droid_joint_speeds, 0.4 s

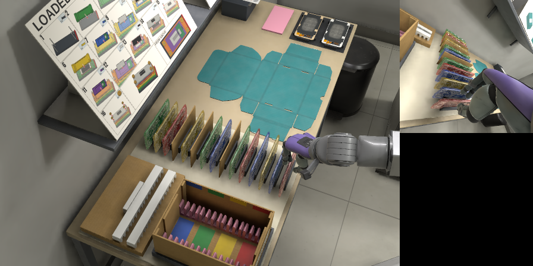R joints -28 80 15 -35 -54 56, 604 203 135, 5 -6 -100, 97 -25 7, 20, tips 15 29 122, 24 63 123, 6 63 123, -9 32 78, -18 32 70. Torso joints 673. Base. Camera 292 946 1205, 42 -48 -77, -76 -65 0

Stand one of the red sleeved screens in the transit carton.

[0.29, -0.02, 0.001, 0.74, 0.39, -1.26, 0.84, 0.000, 0.006, 0.000, -0.002, -0.001, -0.001, 0.002, -0.003, 0.000, 0.001, 0.001, 0.000, 0.001, 0.000, 0.000, 0.000, 0.000, 0.000, 0.000]
